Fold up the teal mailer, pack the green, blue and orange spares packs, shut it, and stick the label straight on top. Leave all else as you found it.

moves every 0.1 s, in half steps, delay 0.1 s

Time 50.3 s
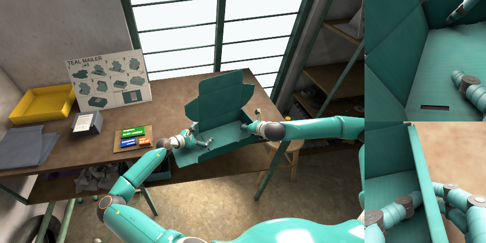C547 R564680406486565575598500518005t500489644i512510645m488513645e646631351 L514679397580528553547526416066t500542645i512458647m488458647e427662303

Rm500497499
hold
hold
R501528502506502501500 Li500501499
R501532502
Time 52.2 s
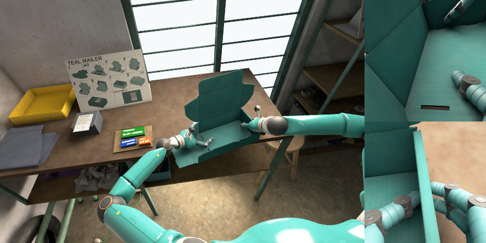C547 R564678408480569569596499529009t500487644i512512645m488514645e649629349 L514679397581527553547526415066t500542645i512458646m488458647e427663303

R492496523481490494500m500499500 Li500501501
R489510526480496493500t500501499 Lt500516500
R489520526481500492500 Li500501501
R491524522482500493500
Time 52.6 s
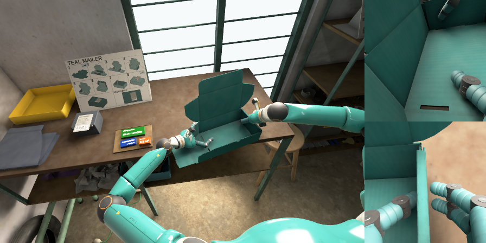C547 R562677413478580556593500537012t500486644i512514645m488515645e643626352 L514679397580527553547526415066t500541645i512458647m488458647e427663303

R495516514
hold
Lt500516500
Li500500499
Rt500496502i500500502m500499502
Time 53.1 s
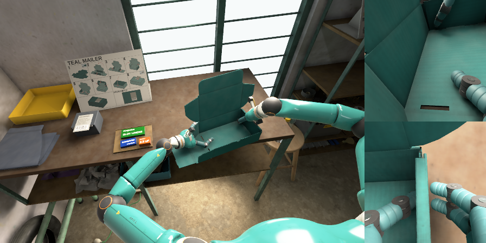C547 R562679415480584551593500537011t500486643i512514645m488514645e641627353 L514679397580527553547525415066t500541645i512458647m488458647e427663303

R498502507t500495502i500499502
R496502511m500498501
R496500508503500500500i500496500m500495500 Lt500517500
R499498506507498502500i500495500m500495500
R501496504508500504500i500495500m500495500e511496494
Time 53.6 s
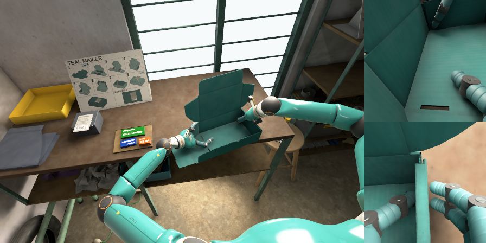C547 R561679416480583552593500537015t500481645i512513647m488513647e641627353 L514679397581527553547525415066t500541645i512458646m488458647e427663303

R500494503508500504500i500495500m500495500
R498492504508500504500i500495500m500499500
R497494502508500504500t500503499i500497498m500497498
R497492502510500503500t500512496i500491496m500491496 Lt500517499
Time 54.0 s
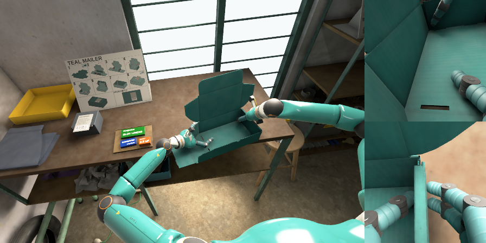C547 R561677416477579557593500537011t500481645i512509648m488509647e643627352 L514679397581527553547525415066t500541645i512458646m488458647e427663303

R497492502508500504500t500521491i500484492m500483492
R497494502505498504500t500524488i500480489m500479489
R495492504506498501500i500480489
Rt500522488i500479489m500479489
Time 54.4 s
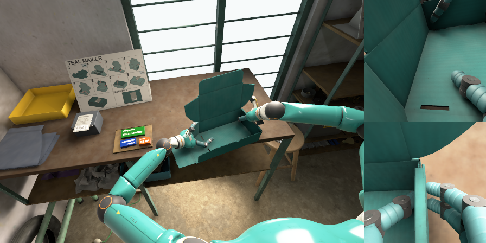C547 R561676417475575561593500537004t500486644i512507646m488507646e645627351 L514679397581527553547525415066t500541645i512458646m488458647e427663303

R497496502501500502500
R497498502
L499540496
hold
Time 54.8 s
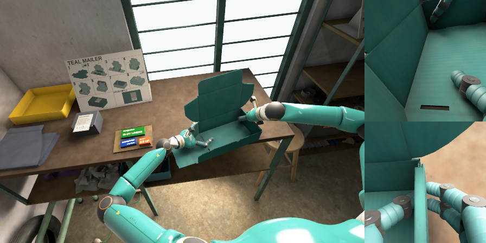C547 R561676417475575562593500537004t500487644i512507646m488507646e645627351 L514679397581527553547525415066t500541645i512458646m488458647e427663302

hold
R497510502504500502500t500517492i500483492m500483492
R497522502508500504500t500514494i500486494m500486494
R498526501511500504500t500511496i500488495m500488495
R498530501511500504500t500509497i500489496m500489496
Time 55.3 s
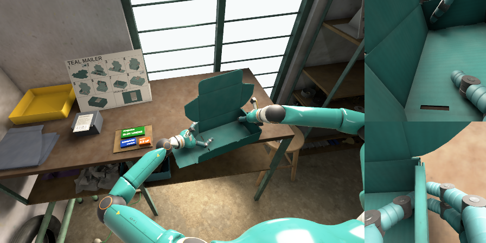C547 R561677417474571566593500537004t500487644i512508647m488507646e646628351 L514679397580527553547526416066t500541645i512458646m488458647e427663303

R497536502508500504500t500508497i500490495m500490496
R497542502505500504500t500507498m500491497
R498540501503500500500i500491496m500492497
R498540501i500492497
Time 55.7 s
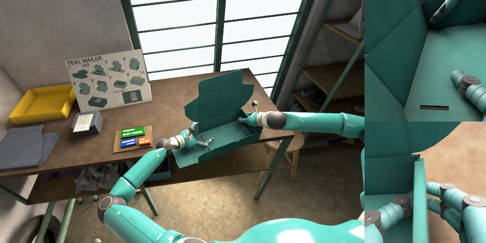C547 R561678417472564572593500537005t500486644i512508646m488508646e648632350 L514679397580527553547526416066t500541645i512458646m488458647e427663303

Rt500506497
R498540501500500500500i500493497 Lt500518500i500501501
Rt500506498
R498540501
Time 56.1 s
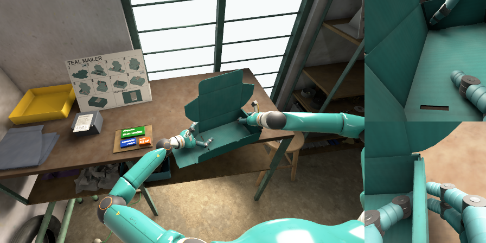C547 R561678417472564571593500537005t500486644i512508646m488508646e648632350 L514679397580527553547526416066t500541645i512458647m488458647e427663303

Li500501500
R498536501m500492497 Lt500519499
R497520502497498500500i500493498e500498500
R497504502496498498500
R499502496499504498500
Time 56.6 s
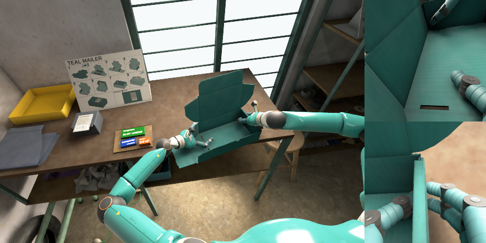C547 R561678417472566569593500537005t500486644i512508646m488508646e647630350 L514679397581527553547525416066t500541645i512458647m488458647e427663302

R503504488501510502500 Li500500499
R510504477501514502500
R516504471500518500500
R515504469500520500500
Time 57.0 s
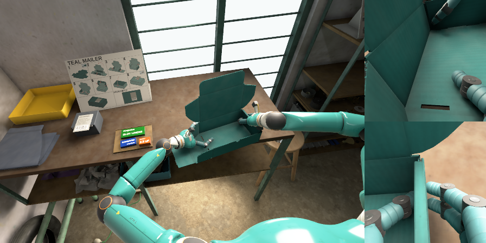C547 R562678415477566571595500531005t500486645i512508647m488508647e647630350 L514679397581527552547525415067t500543645i512459646m488458647e427663302

R513506470497520500500 Lt500504501i500505500m500505499
R509506476497516500500 Lt500491500i500512499m500511498
R506506481499512498500 Lt500481498i500517498m500517497
Lt500486499i500511499m500510499
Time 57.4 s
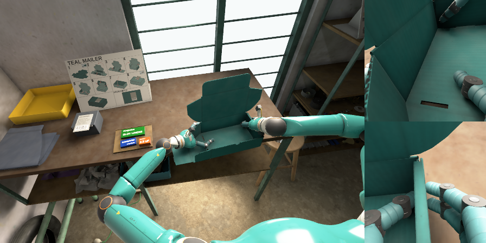C547 R565678409486566574598500518005t500486645i512508647m488508647e647630351 L514679396582527551546524414064t500544645i512462646m488463646e427663303

R502506496 Lt500487499i500513499m500509499
Lt500495500i500509499m500505500
Lt500500501i500506500m500502500
R500506497t500509496i500492496m500490496 Lt500502501i500504500m500500501
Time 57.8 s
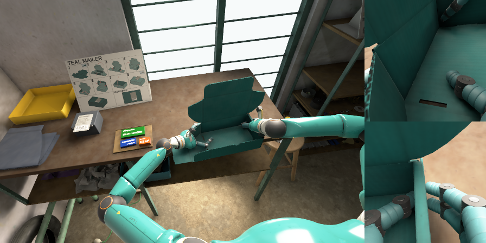C547 R566678408488566575599500516005t500485645i512507647m488508647e646630351 L514680396582528551545525414051t500535644i512466646m488469646e428663303

R501506492t500517492i500485493m500484493 Lt500504501i500503500
R505506486t500524487i500480489m500479489 Li500502500m500499500
R505506484m500479489 Lt500505501
R503506488497500500500t500519491i500484492m500483492 Lm500499500
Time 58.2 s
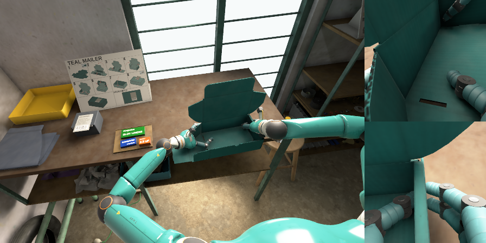C547 R567678406488566575599500516004t500486644i512507647m488507647e647630351 L514680396582528551545525414052t500536644i512465647m488468647e427663303

R499504498494500499500t500506498i500495498m500494498 Lt500505501
R498504507489498498500t500499500i500501500m500501500 Li500501500m500499500
R498500507489498498500t500497500i500502500m500503500
R498490501492500499500t500499500i500499500m500500499e497482500
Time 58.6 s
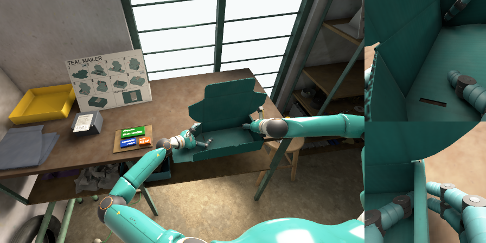C547 R567678405488569571599500516007t500485645i512509647m488509647e647629350 L514680396582528551545525414053t500536645i512465647m488467647e428663303

R503460478489500498500t500499500i500501500m500501500e506464491 Lt500505501
R509430456483500498500t500497500i500503500m500503500e511450484
R516416451472496499500t500487500i500518498m500518499
R522416459466492501500t500495500i500510499m500509499
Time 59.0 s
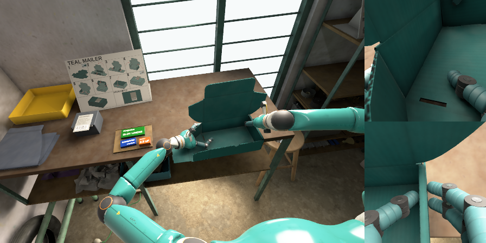C547 R568666398489576564599501517012t500482645i512511647m488512647e648622349 L514680396582528551545525414053t500536645i512465647m488466646e427663303

R522424479468478501500t500490501i500513500m500512500
R521426502474462502500t500485500i500514500m500514500
R520430527482450503500t500477500i500521500m500521500
R518434544490444503500t500483500i500518500m500518500
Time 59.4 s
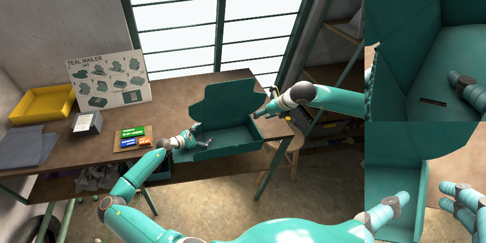C547 R572649394476587543593507536043t500468645i512528647m488528647e654615343 L514680396582528551545525414053t500536645i512465647m488466646e427663303

R518440551492442503500t500492500
R517440552492440503500
R514444552491442502500
R507452550494446502500
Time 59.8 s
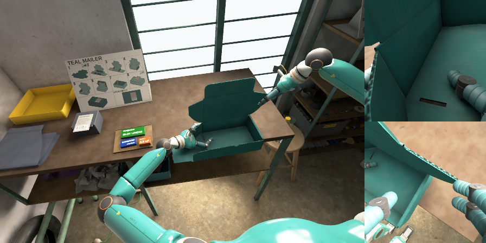C547 R576635404459589522568514572070t500456645i512543647m488542647e652614344 L514680396581528551545525414054t500536645i512465647m488466646e427663303

R497480542496456501500
R485512534497468500500
R470550523498482501500
R461574514
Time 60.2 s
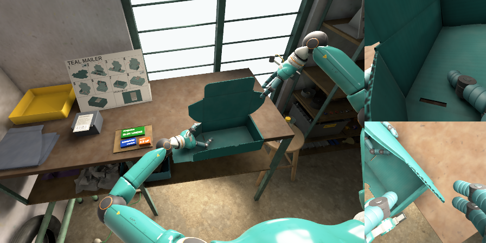C547 R574632410453588505543518588070t500456645i512543647m488542647e638614351 L514680396582528551545525414054t500536645i512465647m488466646e427663303

R472558509
R488524507e501504502
Re500494500
hold
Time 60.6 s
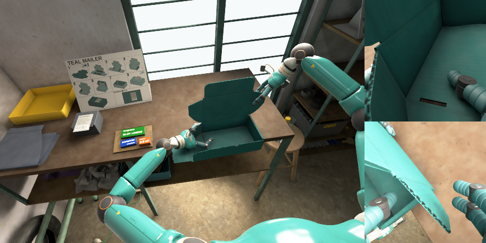C547 R569642411453588505542518589070t500456645i512543647m488542647e637618352 L514680396582528551545525414054t500536645i512465647m488466646e427663303

R501502504499502498500
R498500507490518500500
R492498509481534502500
R490498510477542502500
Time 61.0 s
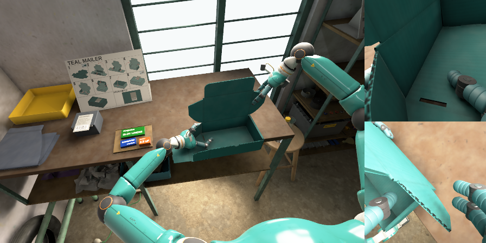C547 R569641412454588504554524581070t500456645i512543647m488542647e636617353 L514680396582528551545525414054t500536645i512465647m488466646e427663303

R493498510477544502500
R493498510477544502500
R492498509477544502500
R494500499474546502500
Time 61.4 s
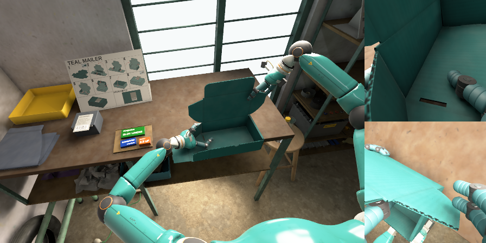C547 R567640413454588505574536557070t500456645i512543647m488542647e634616353 L514680396582528551545525414054t500536645i512465647m488466646e427663303

R500500487472550503500
R498502481471552504500
R493504480470552503500
R486504481474548502500
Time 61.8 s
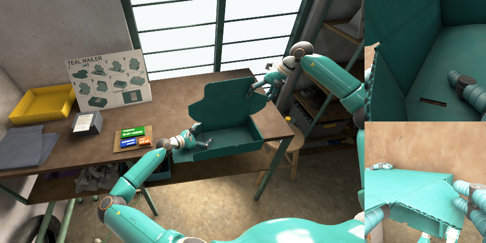C547 R567640409453588504588546513069t500457645i512543647m488543647e637615352 L514680396582528551545525414054t500536645i512465647m488466646e427663303

R477504482477544502500e506490495
R471504484481534502500e498488497
R468504487486526501500
R470504493490516500500t500498500
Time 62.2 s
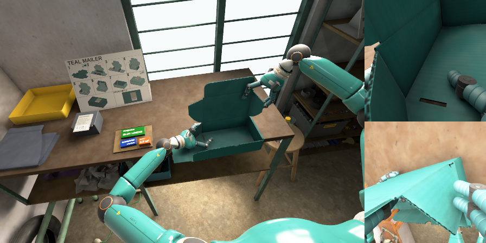C547 R562640405454589505587546483069t500457645i512543647m488544647e637613351 L514680396582528551545525414054t500536645i512465647m488466646e427663303

R473504497
R494502505506486501500
R515502514517468500500t500498500m500498499
R526502518522462499500t500499500
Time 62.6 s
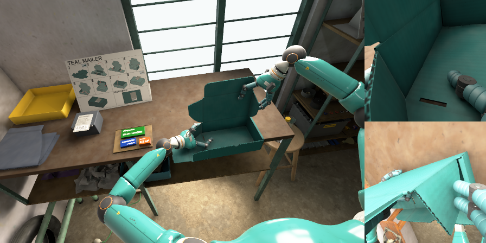C547 R560640405453588504588547493071t500455645i512543647m488544647e636614351 L514680396582528551545525414054t500536645i512465647m488466646e427663303

R529502519520460497500t500501500m500497500
R530502517520458497500t500501500m500497500
R528502517520460497500m500498500
R517502512514474499500m500500501
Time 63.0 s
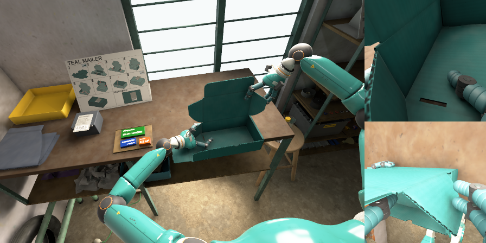C547 R566640407453588504586544524070t500456645i512543647m488542646e638615351 L514680396582528551545525414054t500536645i512465647m488466646e427663303

Rm500501500
hold
Rm500501500
hold
hold
R499504506
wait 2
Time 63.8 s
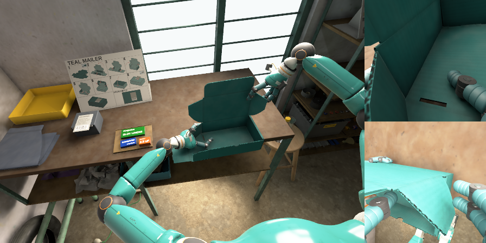C547 R568640408453588504584543532070t500456645i512543647m488543647e639616351 L514680396582528551545525414054t500536645i512465647m488466646e427663303

hold
R520464503
R540430503497502500500t500504500i500496500m500496500
R541436505490510503500t500512500i500488500m500488500
R532466509479520508500t500512500m500488500
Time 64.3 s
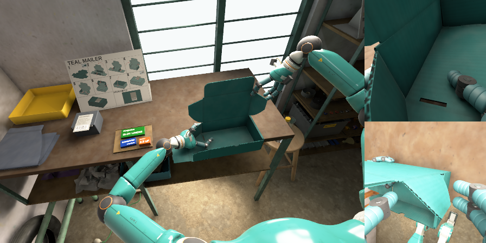C547 R572632408453588504585544531069t500456645i512542647m488543647e638612350 L514680396582528551545525414054t500537645i512465647m488466646e427663303

R522496516468530511500t500504500i500497500m500497500
R517516520461538514500t500513497i500490498m500490498
R513528520456542515500t500503500i500498500m500498500
R512532519456542515500t500512498i500491499m500490499
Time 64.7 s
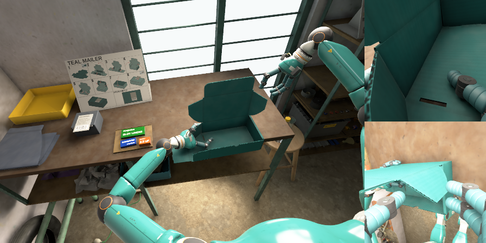C547 R578629410444583495583556496044t500470644i512531646m488531646e637613351 L514680396582528551545525414054t500536645i512465647m488466646e427663303

R510532520459540515500t500496501i500501501m500501501
R513530520459542515500t500496501
R512530519456542515500
R512532519458540517500
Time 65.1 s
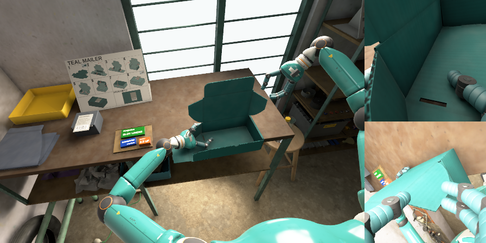C547 R580635413432573490568556453042t500470645i512529647m488529647e639619352 L514680396582528551545525414054t500536645i512465647m488466646e427663303

R512532519459540515500e528524491
R513532518459542515500
R512530516459542515500
R512532516456542515500
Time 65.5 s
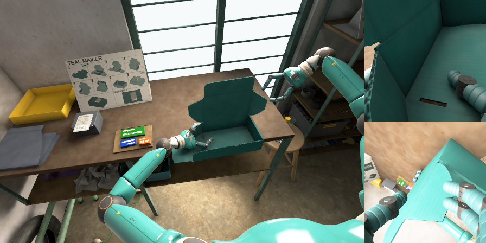C547 R582640416422562491545545423045t500468645i512530647m488530647e644623351 L514680396582528551545525414054t500537645i512465647m488466646e428663303

R506530515458540517500
R497530512461538514500
R475528506470522510500
R457524502482504506500
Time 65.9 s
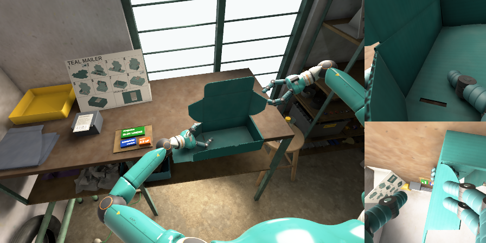C547 R584646418414551498514521403045t500468645i512530647m488530647e652630348 L514680396582528551545525414054t500536645i512465647m488466646e428663303

R464516502492498503500
hold
hold
hold
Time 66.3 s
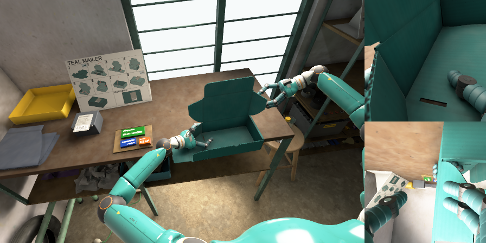C547 R577649418412548496512514402045t500468645i512530647m488530647e650632349 L514680396582528551545525414054t500537645i512465647m488466646e428663303

R482504479497496500500
R465504456497492500500
R460504460
R460502473
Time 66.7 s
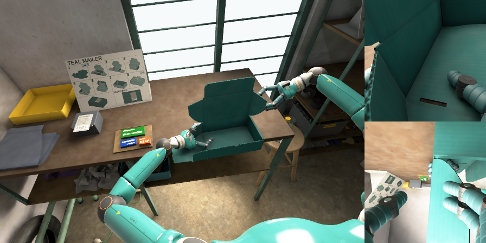C547 R574649413413548493515513402045t500468645i512530647m488530647e652632348 L514680396582528551545525414054t500537645i512465647m488466646e428663303

R459502485
R457502492i500499500m500501500
R447506489t500504499i500497499m500498500
R444510485t500510498i500492498m500493499
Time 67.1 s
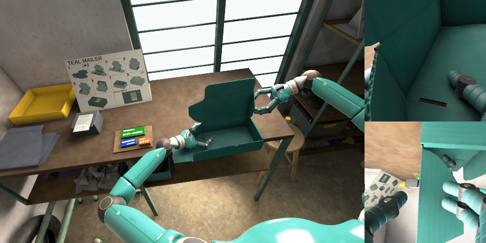C547 R566649408413548492515513402044t500468645i512530647m488529646e652632348 L514680396582528551545525414054t500536645i512465647m488466646e428663303

R457508492500500500500t500515496i500489497m500489498
R478504504t500507498i500494499m500494499
R486502508t500506499i500495500m500493499
R489502508t500505500i500496500m500492499
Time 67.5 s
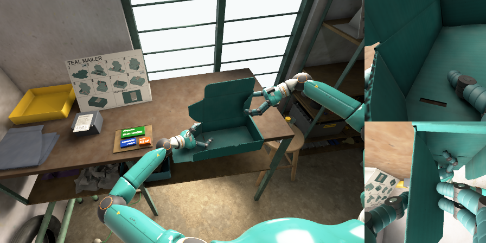C547 R557650406413548493516513402027t500478643i512521644m488524646e650632349 L514680396582528551545525414054t500537645i512465647m488466646e428663303

R490502510t500506500i500495500m500492499
R492502509t500507498i500494499m500492498
R493502508t500508498i500494499m500491498
R494502509t500508498i500494499m500491498
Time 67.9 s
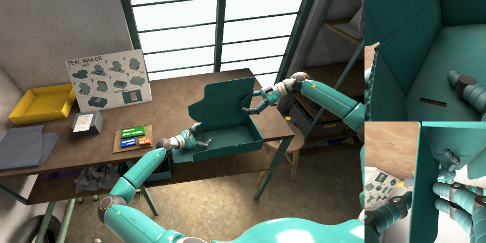C547 R555650407413548492516513402018t500482643i512517645m488519645e648632350 L514680396582528551545525414054t500537645i512465647m488466646e427663303

R496500511t500508498i500493498m500491498
R497500510t500508498i500492498m500492498
R497500512t500508498i500491498m500492498
R498500517t500508497i500491497m500493498
